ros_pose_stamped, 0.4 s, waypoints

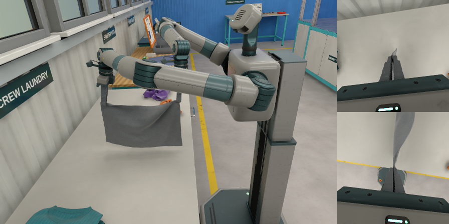R 386 -19 1130, 9 7 -99, 0 -100 -7, 2. L 781 -19 1129, 25 -7 -97, -2 -100 6, 6. Base. Camera 361 1100 1632, 7 -89 -46, -100 -4 -6
right_pose: {position: {x: 0.3860, y: -0.0193, z: 1.1300}, orientation: {x: -0.998, y: 0.000, z: -0.046, w: 0.035}}
right_gripper: {position: 0.0022}
left_pose: {position: {x: 0.7807, y: -0.0192, z: 1.1288}, orientation: {x: 0.991, y: -0.008, z: 0.128, w: 0.032}}
left_gripper: {position: 0.0064}
base: {forward: 0.0000, left: 0.0000, turn_left: 0.000}

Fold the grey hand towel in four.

right_pose: {position: {x: 0.3860, y: -0.0195, z: 1.1301}, orientation: {x: -0.998, y: 0.001, z: -0.046, w: 0.036}}
right_gripper: {position: 0.0000}
left_pose: {position: {x: 0.7808, y: -0.0193, z: 1.1289}, orientation: {x: 0.991, y: -0.008, z: 0.128, w: 0.032}}
left_gripper: {position: 0.0076}
base: {forward: 0.0001, left: 0.0000, turn_left: 0.000}
